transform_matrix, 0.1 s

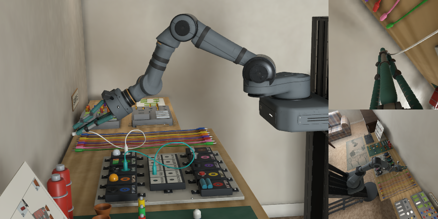R 813 -21 96, 86 1 -50, -50 0 -86, 15. Camera 596 1640 515, -5 -98 -21, -100 6 -3
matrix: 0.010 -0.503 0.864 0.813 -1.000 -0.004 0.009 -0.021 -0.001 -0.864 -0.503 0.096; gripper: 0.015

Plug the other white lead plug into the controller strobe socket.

matrix: 0.102 -0.599 0.794 0.797 -0.995 -0.058 0.084 -0.004 -0.004 -0.799 -0.602 0.131; gripper: 0.000
